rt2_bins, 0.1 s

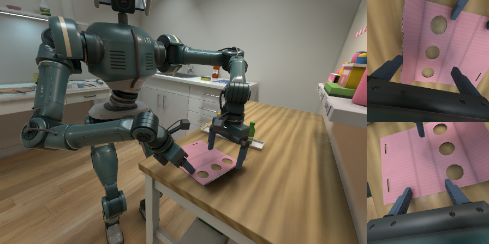R 448 24 18, 2 63 -77, 100 -1 1, 74. L 521 135 56, -2 0 -100, -100 1 2, 110. Base. Camera 795 -276 351, -72 59 -37, 61 79 7

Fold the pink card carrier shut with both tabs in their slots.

0 128 128 128 128 128 128 83 121 128 128 128 128 128 0 128 128 128
